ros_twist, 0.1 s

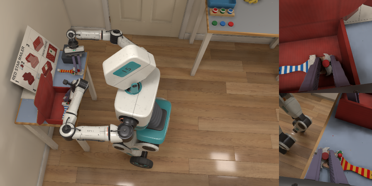R 521 -190 834, -25 58 -78, 92 39 0, 18. L 524 37 837, 55 10 -83, 19 -98 1, 27. Base. Camera -94 623 2422, 8 -42 -90, -97 -24 2

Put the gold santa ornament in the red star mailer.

right_twist: {linear: {x: 0.012, y: -0.018, z: 0.100}, angular: {x: 0.00, y: 0.00, z: -0.18}}
right_gripper: {position: 0.000}
left_twist: {linear: {x: -0.040, y: 0.009, z: 0.130}, angular: {x: -0.01, y: 0.00, z: -0.09}}
left_gripper: {position: 0.027}
cmd_vel: {linear: {x: 0.000, y: 0.000}, angular: {z: 0.00}}
